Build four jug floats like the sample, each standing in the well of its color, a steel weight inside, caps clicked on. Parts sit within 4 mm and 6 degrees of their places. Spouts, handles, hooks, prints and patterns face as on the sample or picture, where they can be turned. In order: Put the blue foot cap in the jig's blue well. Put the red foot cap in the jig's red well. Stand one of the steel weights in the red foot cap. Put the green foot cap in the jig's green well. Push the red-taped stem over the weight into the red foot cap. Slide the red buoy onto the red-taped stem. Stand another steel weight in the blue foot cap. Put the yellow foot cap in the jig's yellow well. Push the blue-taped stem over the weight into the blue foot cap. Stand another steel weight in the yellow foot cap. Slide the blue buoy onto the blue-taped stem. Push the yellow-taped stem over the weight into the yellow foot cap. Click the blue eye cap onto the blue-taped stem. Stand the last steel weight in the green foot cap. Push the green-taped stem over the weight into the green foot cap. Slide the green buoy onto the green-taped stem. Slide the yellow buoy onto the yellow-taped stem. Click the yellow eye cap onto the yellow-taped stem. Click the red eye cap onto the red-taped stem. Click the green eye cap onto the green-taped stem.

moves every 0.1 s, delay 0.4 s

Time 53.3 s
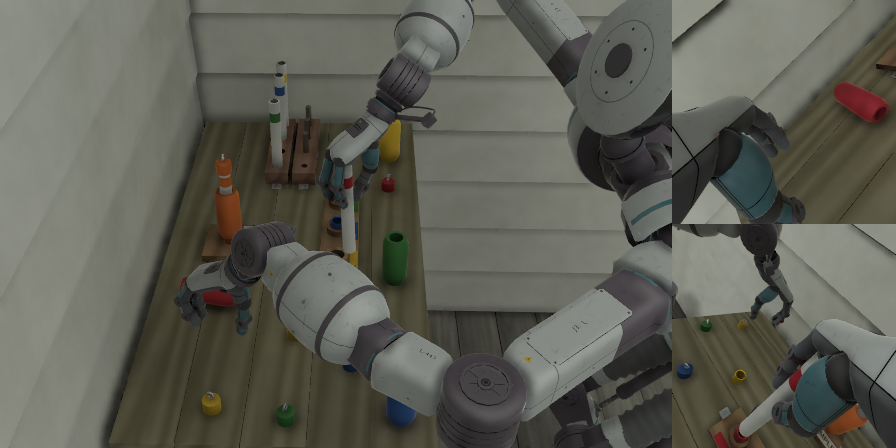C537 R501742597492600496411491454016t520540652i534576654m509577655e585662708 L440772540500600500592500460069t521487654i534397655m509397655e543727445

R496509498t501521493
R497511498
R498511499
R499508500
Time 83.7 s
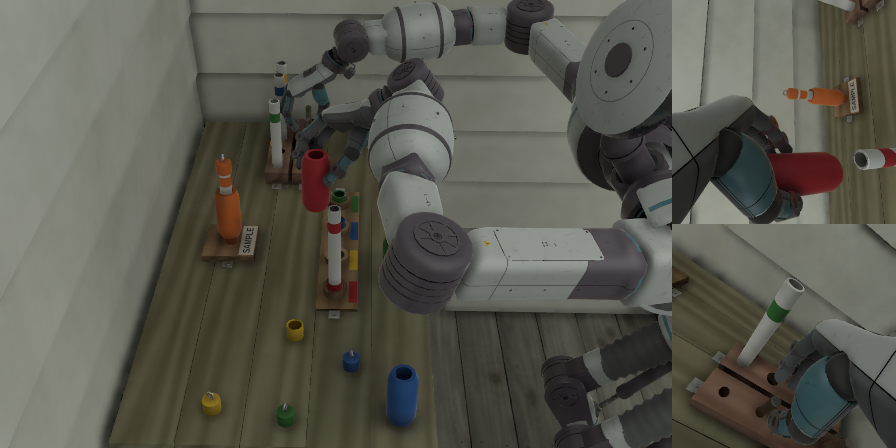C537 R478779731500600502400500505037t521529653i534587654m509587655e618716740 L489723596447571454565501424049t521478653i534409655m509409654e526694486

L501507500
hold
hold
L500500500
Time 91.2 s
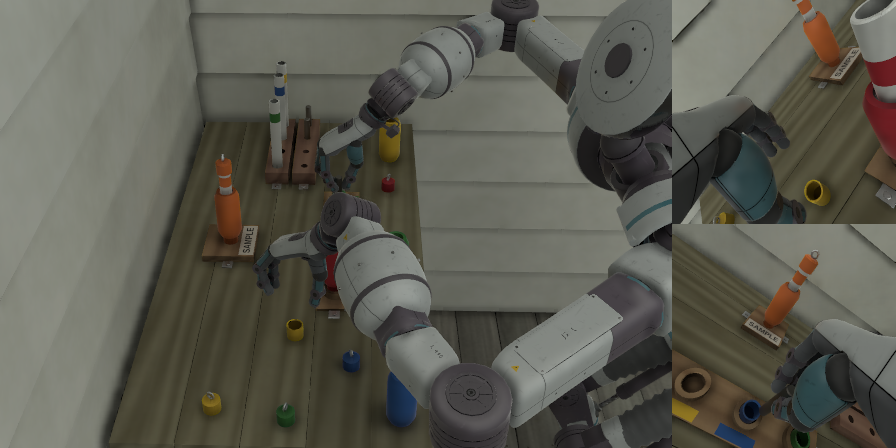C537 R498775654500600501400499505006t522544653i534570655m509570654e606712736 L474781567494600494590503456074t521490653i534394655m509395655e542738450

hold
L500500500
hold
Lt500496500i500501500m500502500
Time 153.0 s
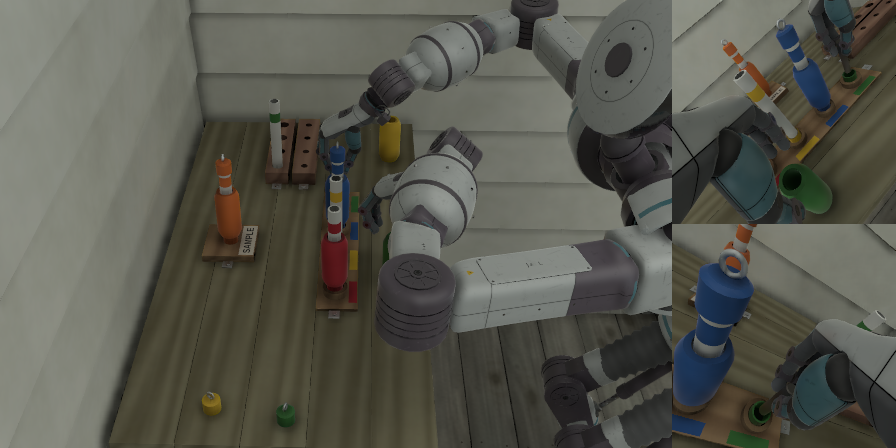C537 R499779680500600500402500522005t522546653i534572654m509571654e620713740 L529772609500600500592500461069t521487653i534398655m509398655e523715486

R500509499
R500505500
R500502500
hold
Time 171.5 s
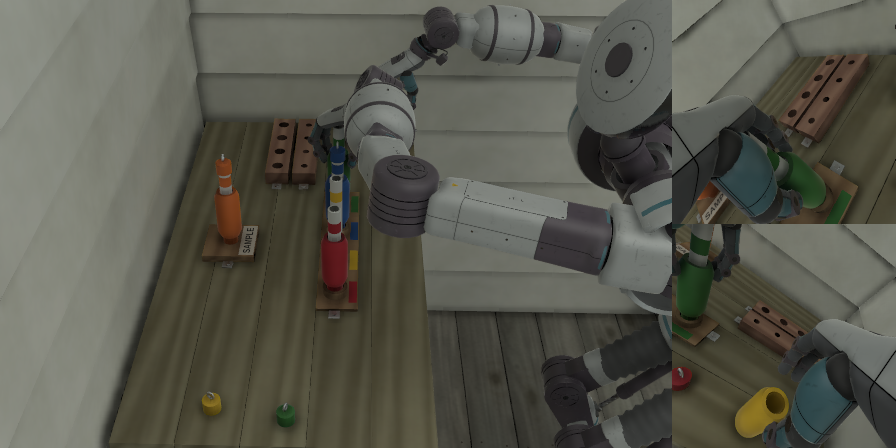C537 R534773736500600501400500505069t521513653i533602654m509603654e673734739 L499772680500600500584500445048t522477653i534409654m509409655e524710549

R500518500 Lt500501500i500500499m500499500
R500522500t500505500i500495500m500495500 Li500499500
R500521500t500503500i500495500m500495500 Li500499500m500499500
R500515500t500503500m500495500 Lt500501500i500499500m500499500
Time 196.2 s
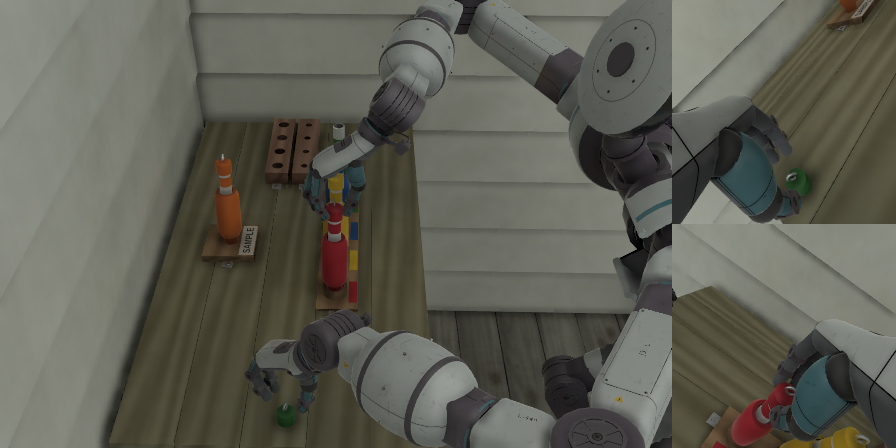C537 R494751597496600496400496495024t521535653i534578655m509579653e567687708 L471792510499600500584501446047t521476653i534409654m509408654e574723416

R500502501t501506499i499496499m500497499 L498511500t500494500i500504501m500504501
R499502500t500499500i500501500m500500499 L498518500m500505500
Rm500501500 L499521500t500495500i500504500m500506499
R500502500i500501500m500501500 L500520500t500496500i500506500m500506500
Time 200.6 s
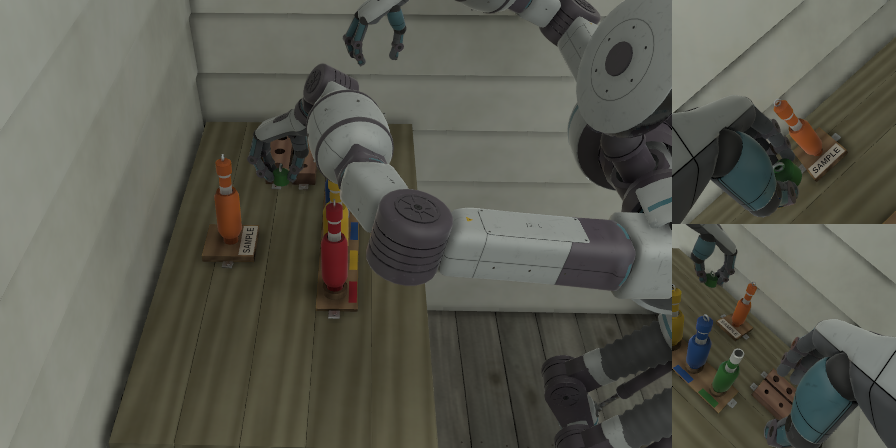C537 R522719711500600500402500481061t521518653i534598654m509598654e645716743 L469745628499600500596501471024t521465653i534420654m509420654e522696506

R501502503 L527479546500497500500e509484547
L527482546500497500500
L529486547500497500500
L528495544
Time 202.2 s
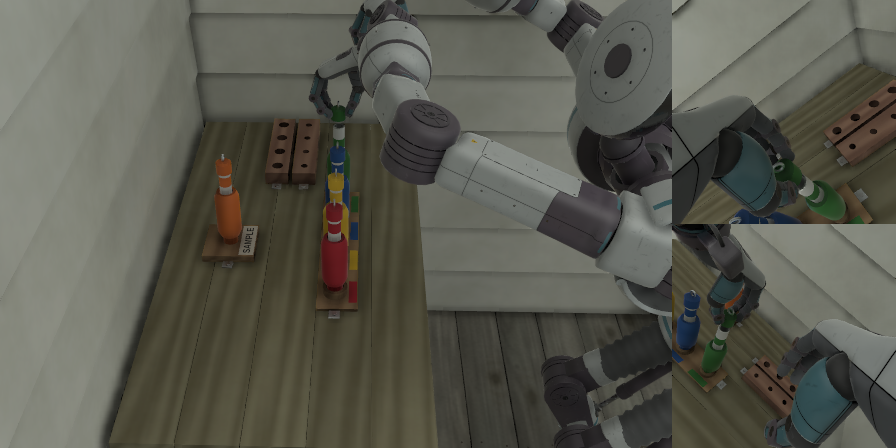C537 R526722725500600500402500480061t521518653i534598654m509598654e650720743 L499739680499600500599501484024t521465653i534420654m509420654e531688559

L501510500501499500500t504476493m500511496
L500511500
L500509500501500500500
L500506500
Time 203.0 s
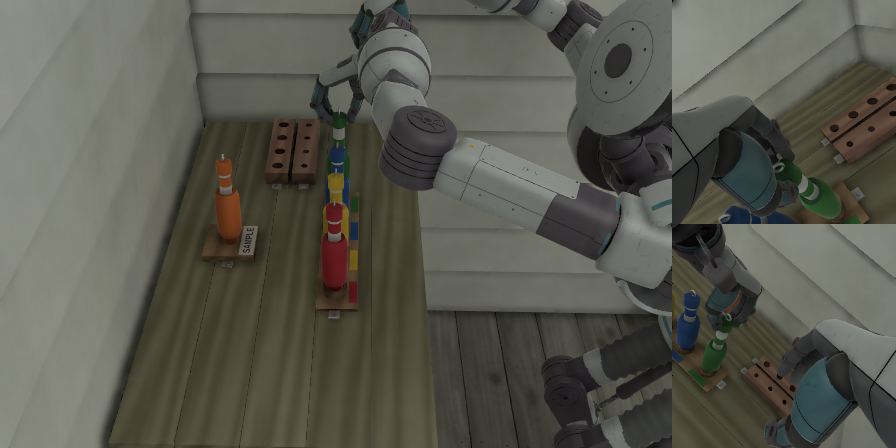C537 R526722725500600500402500480061t521518653i534598654m509598654e650720743 L500744680499600501599501484024t521465653i534420654m509420654e530691558

L500513500e499504501
L500511500e499504501
L500510500e499504500
L500513500
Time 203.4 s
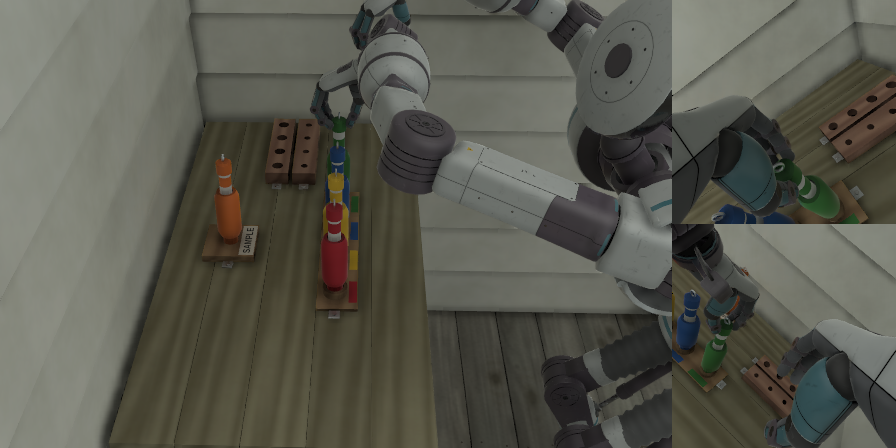C537 R526722725500600500402500480061t521518653i534598654m509598654e650720743 L500748680499600502599501484024t521465653i534420654m509420654e530693558

L500516500
L499517501t502475492i498513496
L499517501
hold
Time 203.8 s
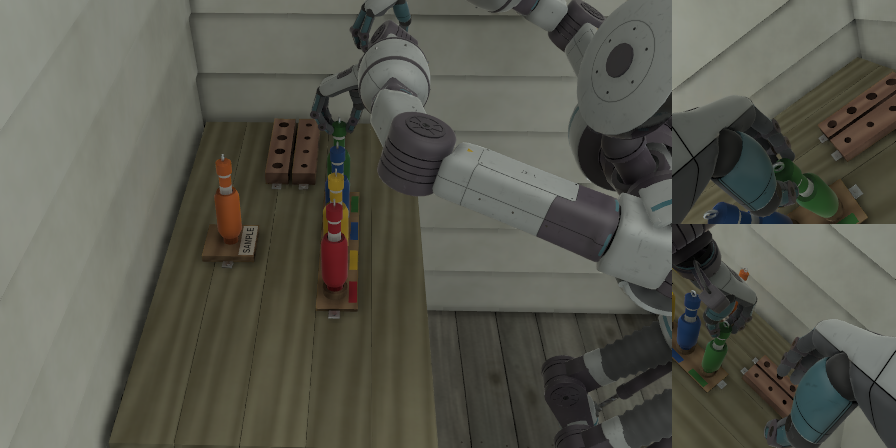C537 R526722725500600500402500480061t521518653i534598654m509598654e650720743 L500750680498600502599502484024t521465653i534420654m509421654e529694558

hold
L499508501t501487497i499507498m500506498
L499502501t501500500i500501500m500501500
L499501501t500501500i500499500m500499500
hold
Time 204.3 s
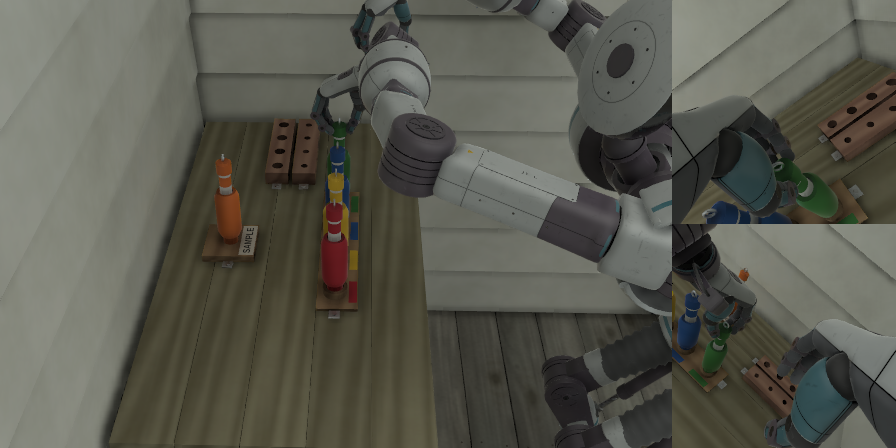C537 R526722725500600500402500480061t521518653i534598654m509598654e650720743 L500751680498600502599502484024t521465652i534420654m509421653e529695558

Lt500499500i500499500m500499500
L500500500t500501500i500499500m500499500
L500496500t500504500i500495500m500495500
L500490500t500510500i499489500m500489500
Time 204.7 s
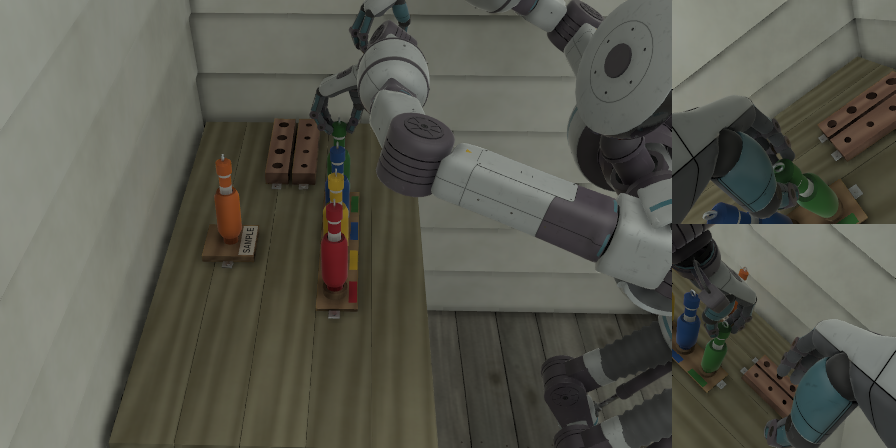C537 R526722725500600500402500480061t521518653i534598654m509598654e650720743 L500750680499600502599501484027t521467653i534419654m509419654e529694558

L500479500t500512500i499487500m500486500e503488500
L501470500t500512500i500488500m500488501e505482501
L506466497t500507500i500494500e505479497
L512467493
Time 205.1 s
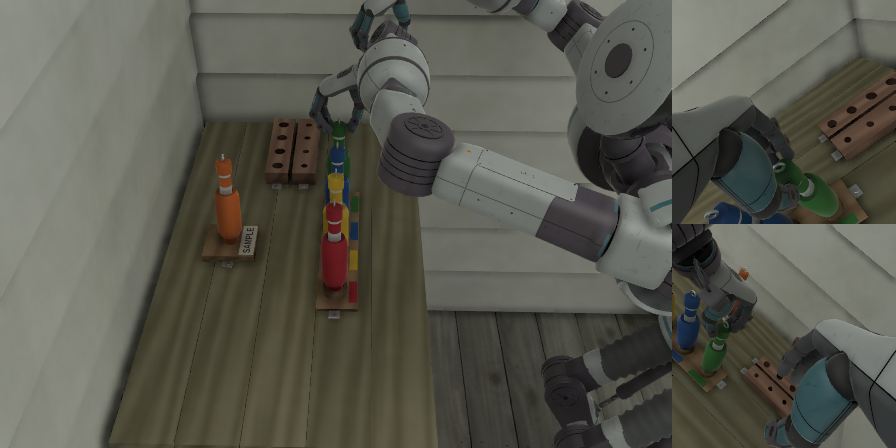C537 R526722725500600500402500480061t521518653i534598654m509598654e650720743 L500749680499600502599501484033t521469653i534415654m509416654e529694558

L521468486
L529469481499500499500e502479484
L533471479e507466481
L532473481498500499500e510464485
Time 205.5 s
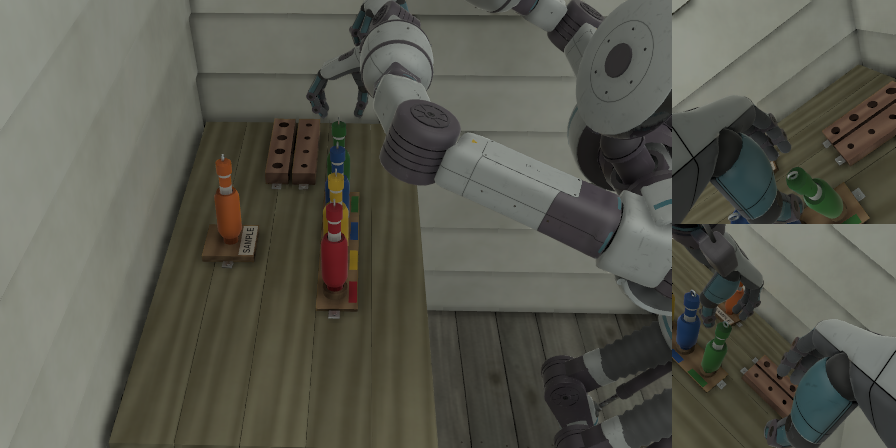C537 R526722725500600500402500480061t521518653i534598654m509598654e650720743 L501738679499600502599502484059t521482653i534402654m509402654e531688558

L527479483e508473487
L521487488e504486490
L512497492e501494494
L505503496
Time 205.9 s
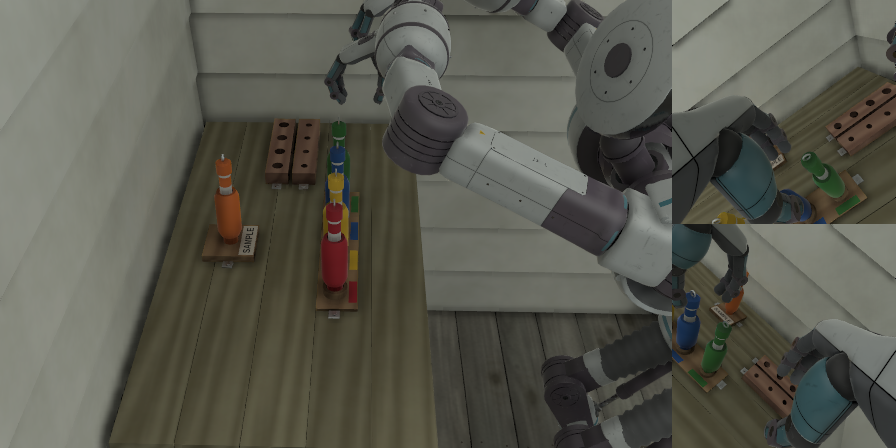C537 R526722725500600500402500480061t521518653i534598654m509598654e650720743 L513725671499600501599501484060t521483653i534402654m509402655e532678551

L502505498
R500501500 L501503500
hold
hold
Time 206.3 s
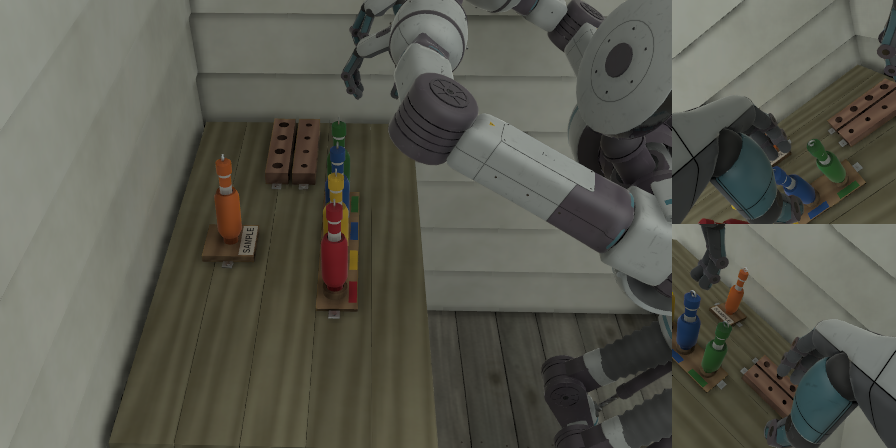C537 R526722725500600500402500480061t521518653i534598654m509598654e650720743 L520721667499600500599501484060t521483653i534402654m509402655e534670547

hold
hold
hold
hold
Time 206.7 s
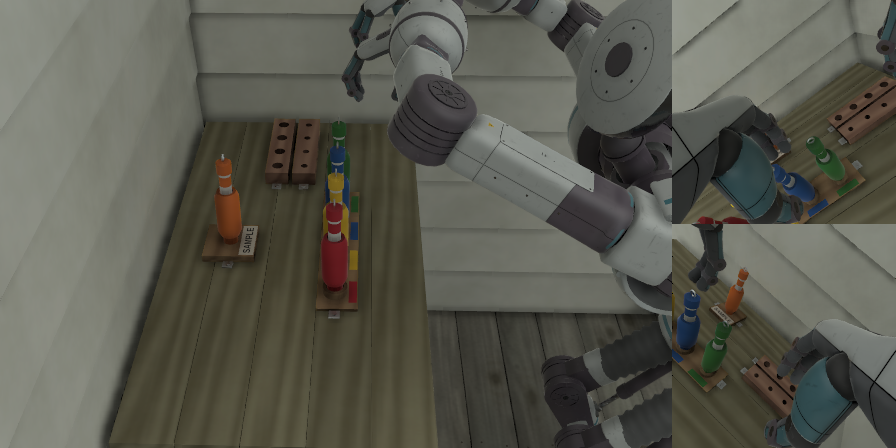C537 R526722725500600500402500480061t521518653i534598654m509598654e650720743 L521722666500600500599500484060t521483653i534402654m509402655e534671546

hold
hold
hold
hold
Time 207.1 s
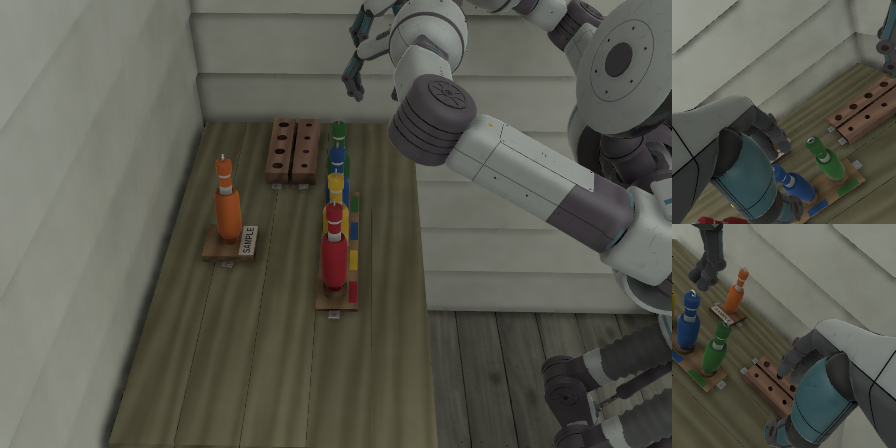C537 R526722725500600500402500480061t521518653i534598654m509598654e650720743 L521722666500600500599500484060t521483653i534402654m509402655e534671546

hold
hold
hold
hold
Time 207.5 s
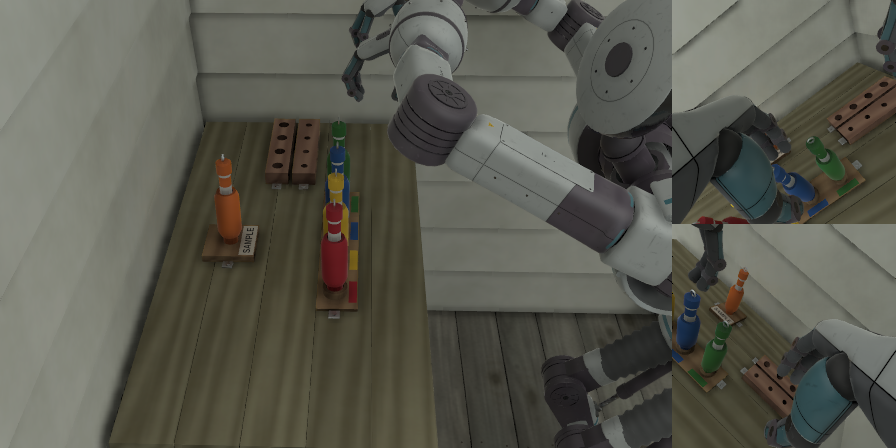C537 R526722725500600500402500480061t521518653i534598654m509598654e650720743 L521722666500600500599500484060t521483653i534402654m509402655e534671546

done
